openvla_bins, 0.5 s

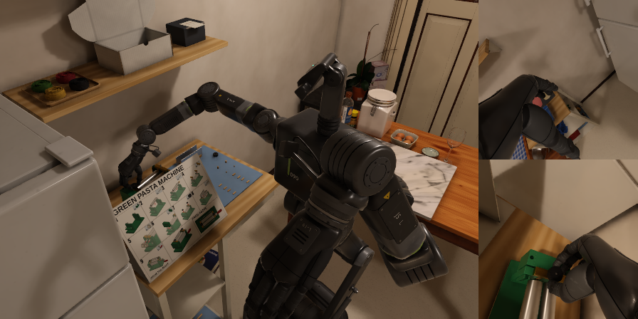R -436 106 1435, 1 79 62, -73 43 -54, 19, tips 14 28 124, 19 64 125, 2 61 125, -10 40 65, -22 40 58. L 64 192 518, 2 79 61, 77 -40 50, 96, tips 15 12 123, 21 -106 124, 4 -106 125, -13 -107 122, -28 -104 102. Base. Camera 1090, -2 -79 -61

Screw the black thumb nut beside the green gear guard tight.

128 128 128 128 128 128 76 126 117 130 133 134 129 128 135 129 128 128 128 128 128 128 128 128 128 128 128 128 255 128 128 128 128 128 128 128 128 128 128 128 128 128 128 128 128 128 128
